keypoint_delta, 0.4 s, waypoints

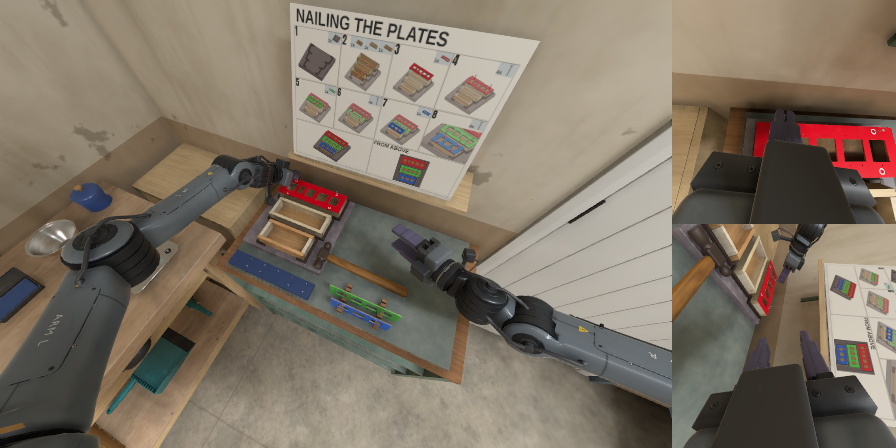R 155 498 273, -56 26 79, -16 -97 21, 45. L -145 611 594, 38 67 64, 86 0 -51, 2. Base. Head 8 58. Camera 729, 0 85 53, 100 0 0

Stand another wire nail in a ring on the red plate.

R500500500 L500508499495501503503501498 B500500500
